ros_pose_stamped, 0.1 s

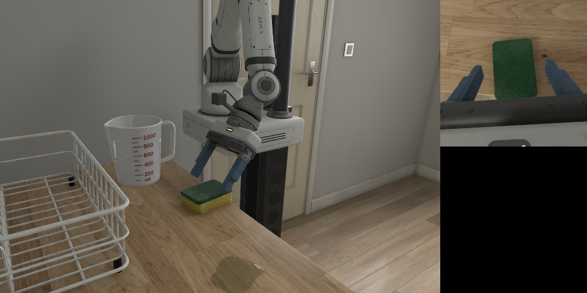R 363 424 54, 63 9 -77, 14 -99 0, 88. Camera 707 981 352, -52 -79 -33, -84 54 2
pose: {position: {x: 0.3627, y: 0.4241, z: 0.0544}, orientation: {x: -0.938, y: -0.067, z: -0.339, w: 0.025}}
gripper: {position: 0.0880}

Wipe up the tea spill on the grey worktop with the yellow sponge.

pose: {position: {x: 0.3686, y: 0.4240, z: 0.0342}, orientation: {x: -0.938, y: -0.067, z: -0.339, w: 0.025}}
